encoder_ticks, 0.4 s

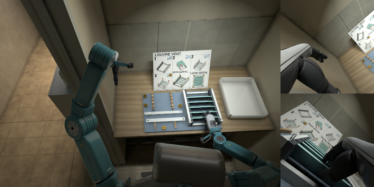R joints 19 59 -47 113 -36 -45 98, 526 -311 67, 63 0 -78, 78 -5 63, 14, tips 15 32 125, 22 62 126, 4 61 125. L joints 130 24 -58 64 72 -115 34, 515 207 603, 0 0 -100, -100 0 0, 96, tips 15 12 123, 21 -106 124, 4 -106 125. Torso joints 306. Base. Camera -37 119 1216, 57 -1 -82, -7 -100 -4
2260,2725,1513,3334,1637,1535,3166,14,15,32,125,22,62,126,4,61,125,3531,2326,1389,2771,2867,738,2435,96,15,12,123,21,-106,124,4,-106,125,306,0,0,2048

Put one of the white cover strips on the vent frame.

2327,2764,1492,3454,1791,1443,3060,14,15,32,125,21,62,126,4,61,125,3528,2327,1388,2773,2867,740,2436,96,15,12,123,21,-106,124,4,-106,125,307,0,0,2048
